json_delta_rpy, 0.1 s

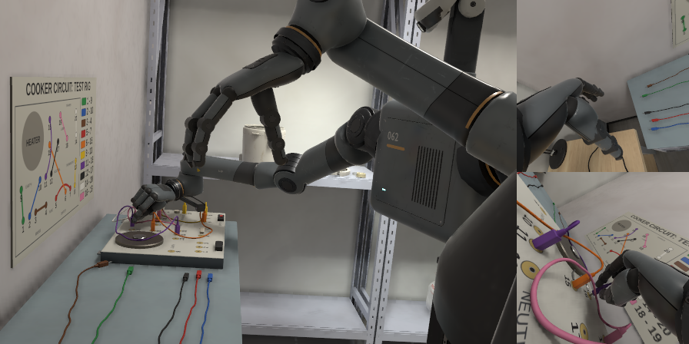R 546 -629 62, 70 11 -70, 50 63 60, 0, tips 9 41 122, 24 55 125, 6 45 63, -14 43 56. L 546 185 372, 0 0 -100, -100 0 0, 96, tips 17 13 122, 29 -106 123, 6 -107 125, -18 -107 121. Base. Camera 769 811 468, -37 -91 -17, -93 36 8

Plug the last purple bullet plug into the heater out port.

{"right": {"position": {"x": 0.0, "y": -0.4, "z": -2.1}}}
